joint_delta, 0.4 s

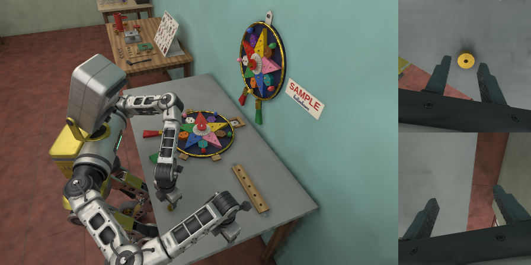R joints 91 50 -80 82 -91 101 -6, 506 -300 99, 0 0 -100, 62 -78 0, 80. L joints 110 -16 -105 85 112 -73 141, 311 -152 47, 0 1 -100, 72 -70 -1, 40. Torso joints 291. Base. Camera 433 -613 900, 0 71 -70, 100 0 0

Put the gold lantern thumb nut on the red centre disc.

R500500500501499499501500 L494492494492495508500500 B500500500
